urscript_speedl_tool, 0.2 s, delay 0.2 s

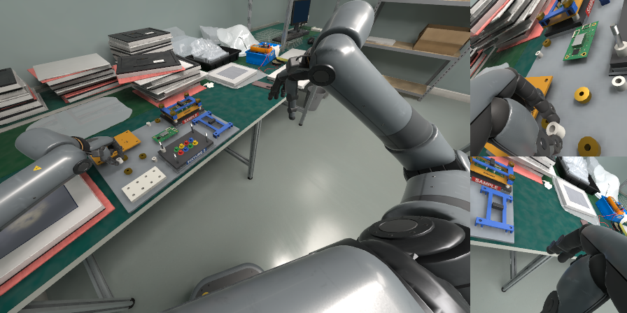R 146 261 441, 0 100 0, -29 0 96, 96, tips 17 -13 122, 29 106 123, 6 107 125, -18 107 121. L -445 453 384, -1 100 7, 8 7 -99, 3, tips 16 -31 123, 24 -58 125, 6 -44 68, -13 -40 60. Base. Camera 525, 0 75 66, 100 0 0

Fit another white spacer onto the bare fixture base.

speedl(in_tool([0.000, 0.000, 0.000, 0.00, 0.00, 0.00]), a=5) # right
rq_move(0) # right
set_thumb([0.000, 0.000, 0.000]) # right
set_index([0.000, 0.000, 0.000]) # right
set_middle([0.000, 0.000, 0.000]) # right
set_ring([0.000, 0.000, 0.000]) # right
speedl(in_tool([0.204, 0.000, -0.077, 0.00, 0.00, 0.00]), a=5) # left
rq_move(255) # left
set_thumb([0.004, -0.006, -0.002]) # left
set_index([0.000, 0.000, 0.000]) # left
set_middle([0.000, 0.000, -0.008]) # left
set_ring([0.000, 0.000, 0.000]) # left
set_base([0.000, 0.000, 0.00])
